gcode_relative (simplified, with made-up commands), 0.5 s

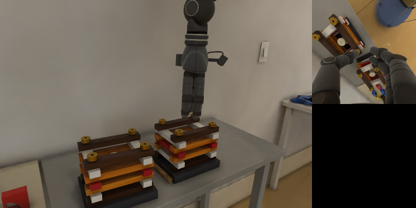R 578 -133 252, 1 1 -100, -58 82 0, 31, tips 0 -28 177, 15 26 178, -15 26 178. Base. Camera 261 379 456, 63 -72 -31, -75 -66 2

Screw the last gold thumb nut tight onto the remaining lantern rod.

G91 G1 X-7.6 Y3.2 Z8.8 A-0.4 B0.0 C7.0 S31.6
